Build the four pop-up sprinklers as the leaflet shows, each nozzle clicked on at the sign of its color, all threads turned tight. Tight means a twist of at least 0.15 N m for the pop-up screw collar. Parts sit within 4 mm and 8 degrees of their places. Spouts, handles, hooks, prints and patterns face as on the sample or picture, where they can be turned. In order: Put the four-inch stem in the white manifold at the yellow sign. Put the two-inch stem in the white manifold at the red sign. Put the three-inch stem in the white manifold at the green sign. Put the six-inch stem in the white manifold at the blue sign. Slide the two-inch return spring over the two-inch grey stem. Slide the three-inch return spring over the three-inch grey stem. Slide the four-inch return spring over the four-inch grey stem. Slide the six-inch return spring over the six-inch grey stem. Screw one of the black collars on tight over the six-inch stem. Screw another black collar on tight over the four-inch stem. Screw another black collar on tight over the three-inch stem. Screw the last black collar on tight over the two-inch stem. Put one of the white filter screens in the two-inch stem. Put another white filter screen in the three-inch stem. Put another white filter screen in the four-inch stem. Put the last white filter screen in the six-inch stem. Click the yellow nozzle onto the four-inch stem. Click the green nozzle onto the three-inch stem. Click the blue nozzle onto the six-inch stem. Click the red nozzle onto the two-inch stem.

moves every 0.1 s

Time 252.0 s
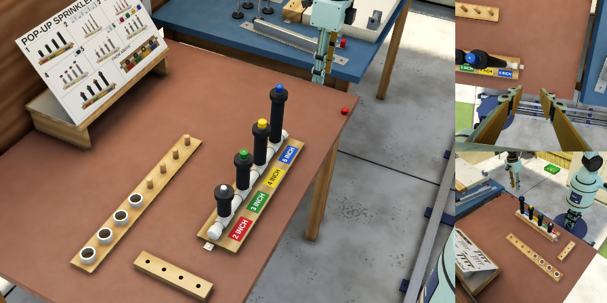C544 R570721566499600499546502589050e604546495

R532534525
R532535525
R532536525
R532536525
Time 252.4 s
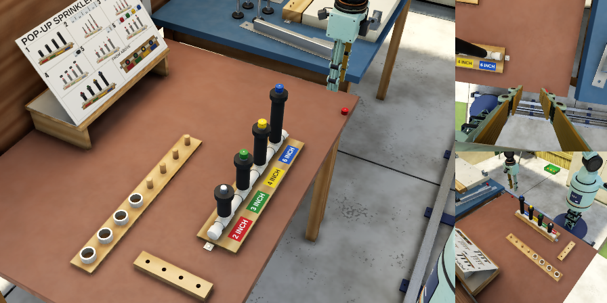C544 R584736577499600498546502589050e609556510

R530537524
R527541521
R523544518
R516543513
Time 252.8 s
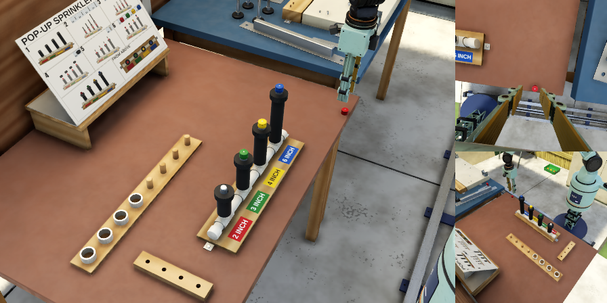C544 R595754586499600498546502589050e613568524

R510538508
R504527503
R501516501
hold
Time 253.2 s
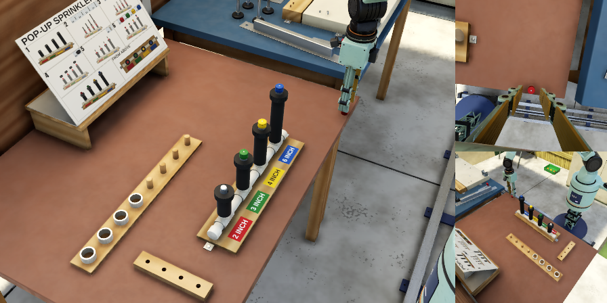C544 R597764587499600499546501589050e613577532

R500502500
hold
hold
R499508500
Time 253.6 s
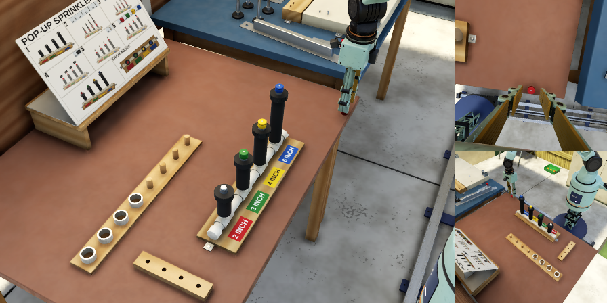C544 R597765587500600500546500589050e613577532

R500516500
R500518500
R500512500
R500506500
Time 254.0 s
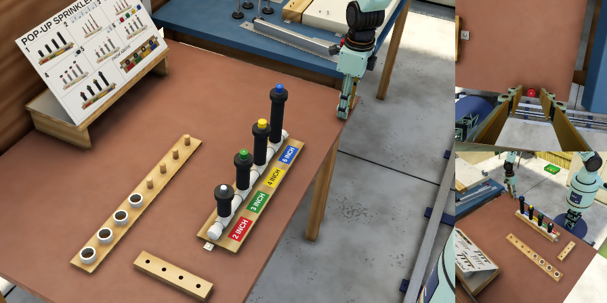C544 R597771587500600500546500589050e612581535

hold
hold
R500500500500500500462
hold
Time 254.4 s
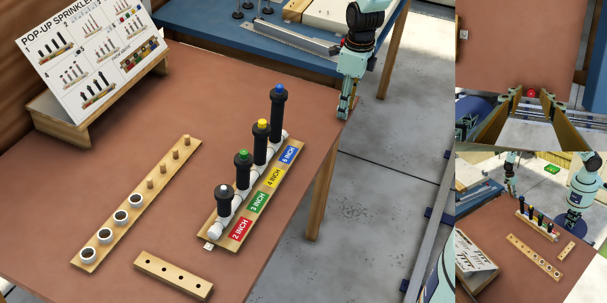C544 R597772587500600500546500589050e612582535

hold
hold
hold
hold
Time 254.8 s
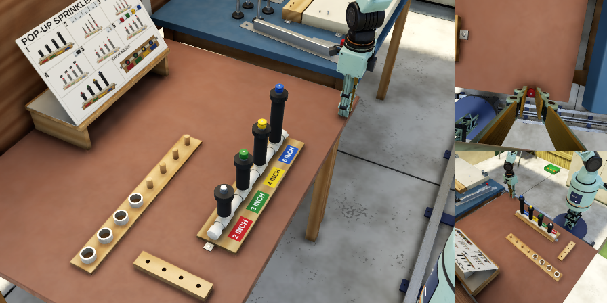C544 R597771587500600500546500589022e612582535

hold
hold
hold
hold
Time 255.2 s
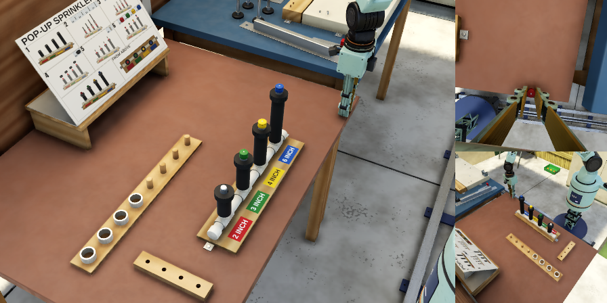C544 R597771587500600500546500589021e612582535

R499492498
R496484495
R489477487
R481475478
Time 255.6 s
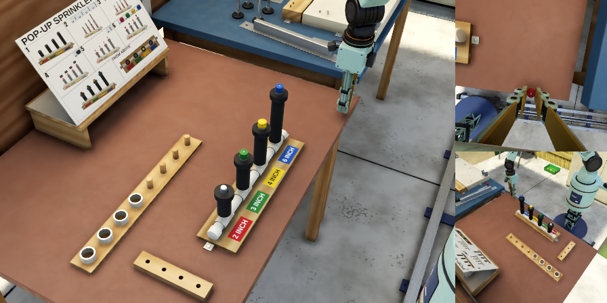C544 R594764583499600501546500589021e611576531

R476473469
R472474466
R470476463
R470477462
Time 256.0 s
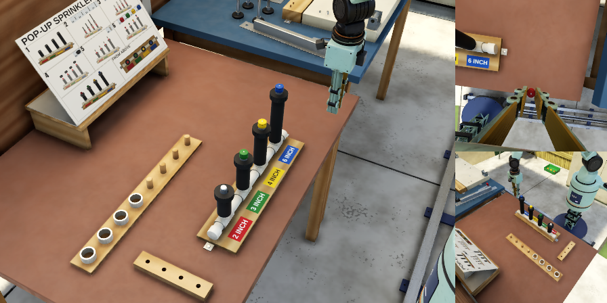C544 R582753567500600502546498589021e603565518

R470478462
R470478463
R470478463
R470478462
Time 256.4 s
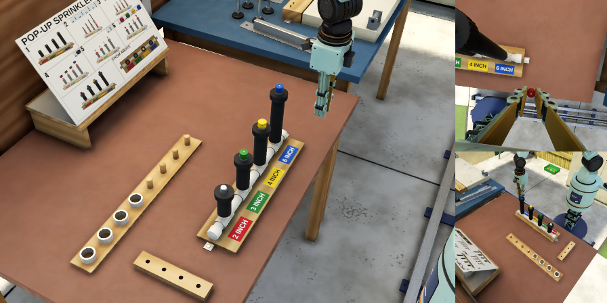C544 R569743551500600502546498589021e596555503

R469478462
R469478462
R469478463
R469479462
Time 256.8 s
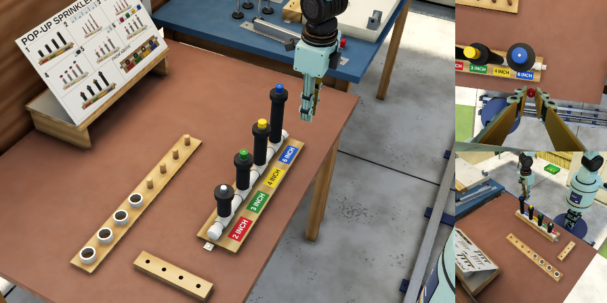C544 R555733534500600502546498589021e590547488

R469480462
R468481462
R467483461
R467484461
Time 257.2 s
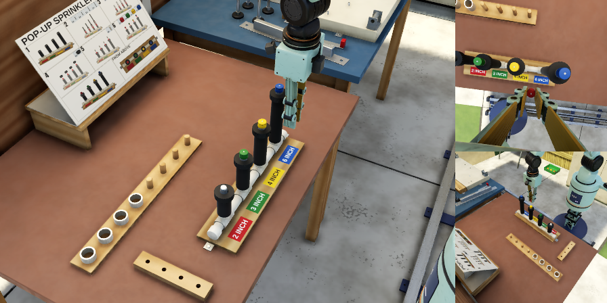C544 R541725517501600502546498589021e586541473

R466487461
R466489460
R465493460
R464495460
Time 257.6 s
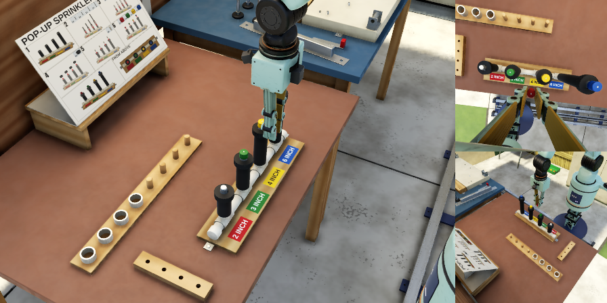C544 R527720500501600502546498589021e580538460

R464499461
R464501461
R463505461
R463508461
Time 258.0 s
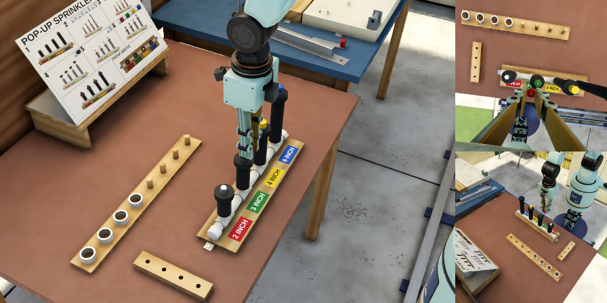C544 R511721483501600502546498589021e571540451

R464512462
R466515465
R473518473
R482520483
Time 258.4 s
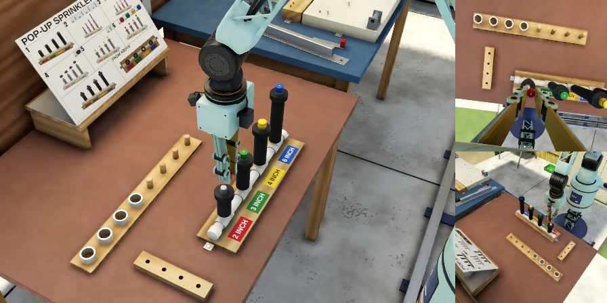C544 R498728469501600501546498589021e560545444

R491517492
R497514498
R500508500
hold
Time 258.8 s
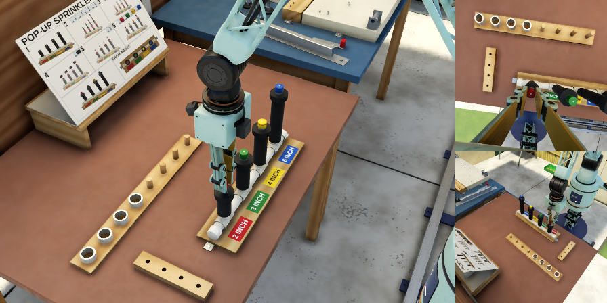C544 R497733468500600500546500589021e555548445

hold
hold
R500502501
R501504501
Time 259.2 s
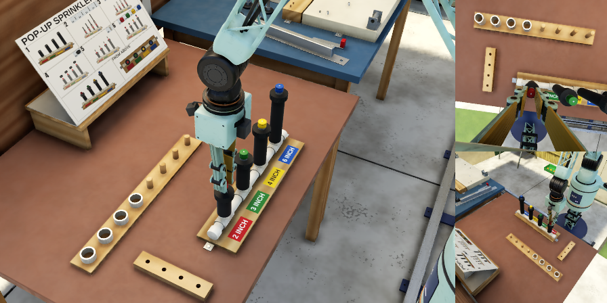C544 R497733468500600500546500589021e555548445

R501504500
R501503500
R500503500
R500503500
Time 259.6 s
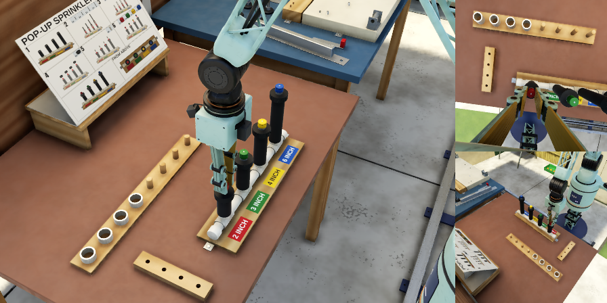C544 R497735468500600500546500589021e554549445

hold
hold
R500504500
R500506500
R500507500
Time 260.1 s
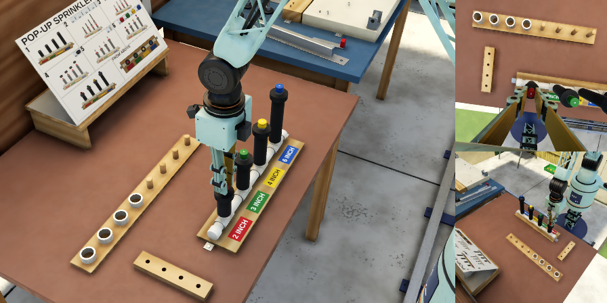C544 R497735468500600500546500589021e554549446

R500507500
R501507500
hold
hold
hold
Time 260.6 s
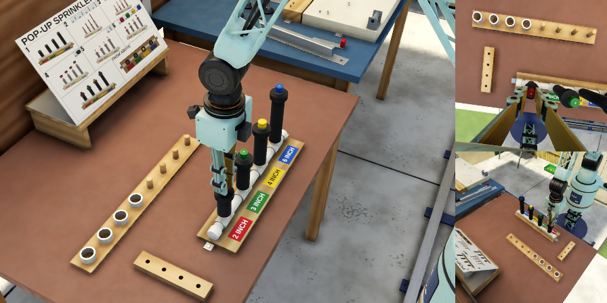C544 R497736468499600500546500589021e554549446

R500508499
R500510499
R500511500
R500501500
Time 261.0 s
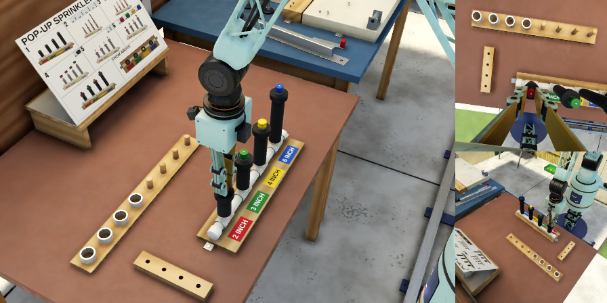C544 R497736468499600500546500589021e553550446

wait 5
R500500500
hold
hold
hold
R500500500500500500522
hold
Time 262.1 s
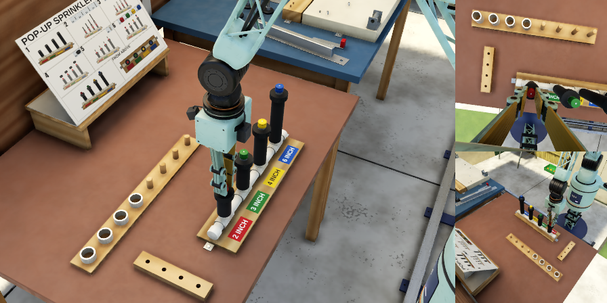C544 R497736468500600500546500589021e553550446

hold
hold
hold
hold
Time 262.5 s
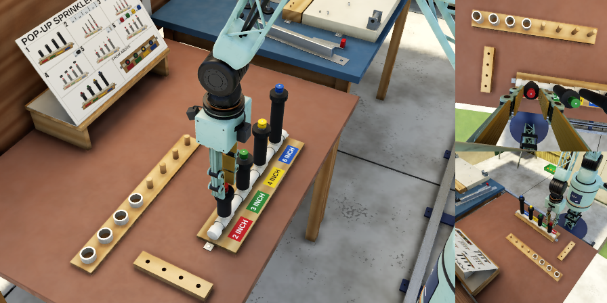C544 R497736468500600500546500589043e553550446

R500499500
R500492500
R501482500500500500532
R501471499
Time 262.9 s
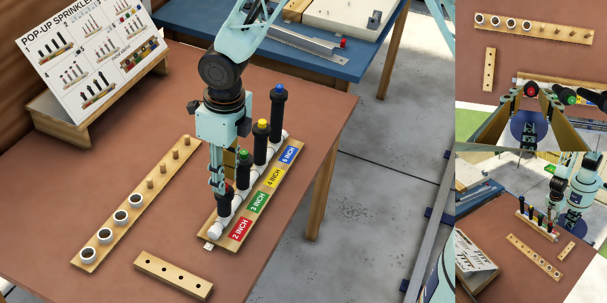C544 R498731468499600500546500589043e556547445

R500465500
R500463500
R500466500
R499475500
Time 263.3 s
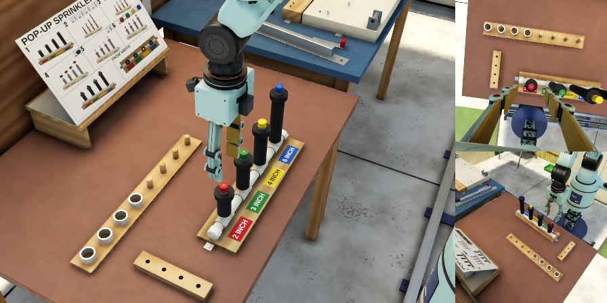C544 R498715468499600500546500589075e567540440

R499485500
R499494500
R500499500
hold
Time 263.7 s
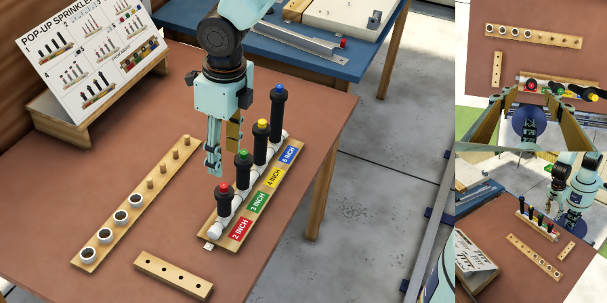C544 R498713468500600500546500589075e569538439

hold
hold
hold
hold
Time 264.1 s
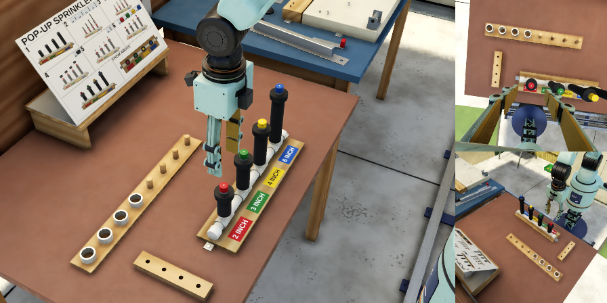C544 R498713468500600500546500589075e569538440

hold
hold
hold
hold
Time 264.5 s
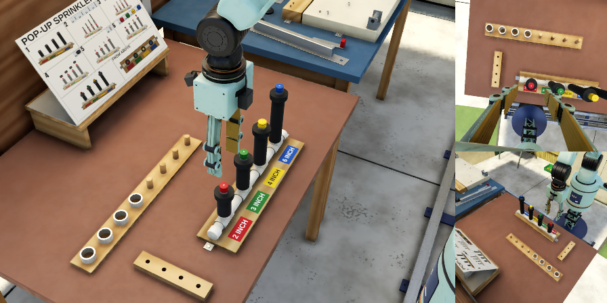C544 R497713468500600500546500589075e569538440

done
